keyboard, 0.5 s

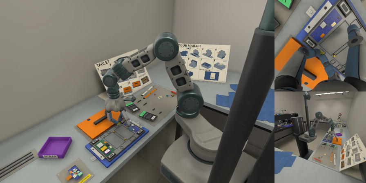R -134 598 691, 1 100 0, -68 1 -73, 3, tips 0 -12 157, 102 0 154, 0 10 158, -103 0 153. Base. Camera 1473, -2 52 86, 100 4 0

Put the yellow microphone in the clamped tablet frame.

> a6 f9 s4 x3
